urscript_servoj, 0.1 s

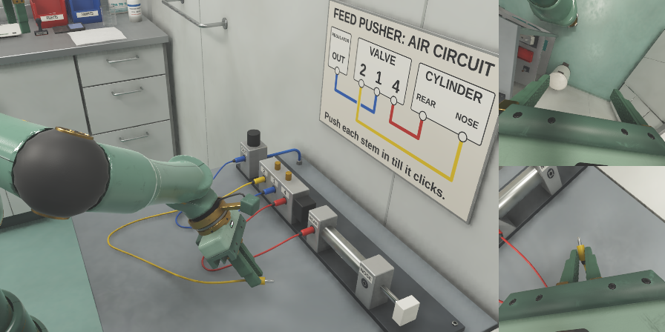R joints 100 73 -129 107 -159 76 80, 441 -507 87, 32 -46 -83, -72 -69 10, 12. L joints 111 75 -79 119 164 -144 104, 351 358 365, 0 0 -100, 0 100 0, 110. Torso joints 397. Base. Camera 62 -979 680, 53 67 -52, 79 -62 0
servoj([1.7450, 1.2661, -2.2563, 1.8706, -2.7776, 1.3193, 1.3938]) # right
rq_move(226) # right
servoj([1.9316, 1.3109, -1.3807, 2.0783, 2.8640, -2.5072, 1.8211]) # left
rq_move(0) # left
set_torso([0.397])
set_base([0.000, 0.000, 0.0000])

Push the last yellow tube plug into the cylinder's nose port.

servoj([1.6963, 1.2853, -2.1962, 1.7240, -2.7282, 1.1267, 1.1040]) # right
rq_move(254) # right
servoj([1.9235, 1.3118, -1.3789, 2.0807, 2.8546, -2.5003, 1.8159]) # left
set_torso([0.399])
set_base([0.000, 0.000, -0.0004])
